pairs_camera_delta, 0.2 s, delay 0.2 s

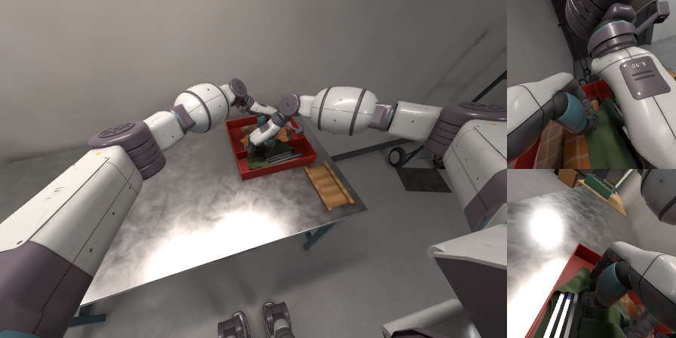R 30 -63 802, -1 59 81, -97 18 -14, 19, tips 22 30 154, 22 86 155, 8 54 93. L 83 -161 841, 22 76 62, -93 35 -9, 0, tips 20 -48 151, 25 -66 153, 8 -56 79. Base. Head -14 54. Camera 673, 0 -58 -81

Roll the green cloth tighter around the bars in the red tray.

R: position x=+9 y=-10 z=-17 grip=-1 thumb thumb_x=+0 thumb_y=+0 thumb_z=+0 index index_x=+0 index_y=+0 index_z=+0 middle middle_x=+0 middle_y=+0 middle_z=+0 | L: position x=+0 y=+0 z=+0 thumb thumb_x=+5 thumb_y=-28 thumb_z=-12 index index_x=+5 index_y=+26 index_z=-12 middle middle_x=+0 middle_y=+0 middle_z=+0 | base forward=+0 left=+0 turn_left=+0.0 | head pan=+0.1 tilt=+0.0
